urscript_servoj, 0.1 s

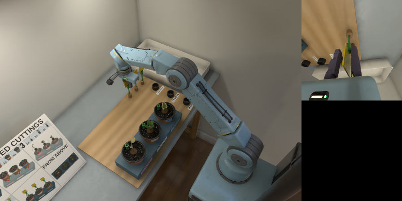R joints 4 47 1 61 -26 86 61, 703 -39 918, 0 -1 -100, 100 3 0, 24. Torso joints 412. Base. Camera 114 556 1797, 37 -50 -78, -83 -55 -4
servoj([0.0630, 0.8217, 0.0124, 1.0590, -0.4568, 1.4926, 1.0638])
rq_move(169)
set_torso([0.412])
set_base([0.000, 0.000, 0.0000])

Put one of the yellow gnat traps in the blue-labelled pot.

servoj([0.0641, 0.8209, 0.0135, 1.0794, -0.4482, 1.4668, 1.0740])
